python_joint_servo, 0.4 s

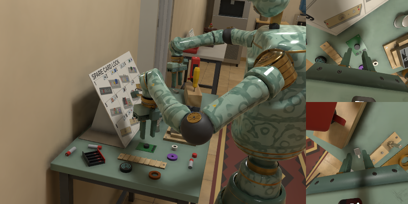R joints 90 65 -97 88 124 -96 -93, 466 -408 58, -12 8 -99, 58 82 0, 32. L joints 58 44 -57 108 110 -126 54, 455 229 57, 0 0 -100, -70 -71 0, 32. Torso joints 322. Base. Camera 208 1251 613, 21 -90 -37, -96 -26 8
right.servo_j([1.564, 1.133, -1.689, 1.539, 2.157, -1.683, -1.627])
right.gripper.move(0.032)
left.servo_j([1.020, 0.775, -0.992, 1.893, 1.914, -2.204, 0.937])
left.gripper.move(0.032)
torso.move(0.322)
base.move(0.000, 0.000, 0.000)

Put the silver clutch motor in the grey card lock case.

right.servo_j([1.533, 1.103, -1.727, 1.494, 2.119, -1.601, -1.696])
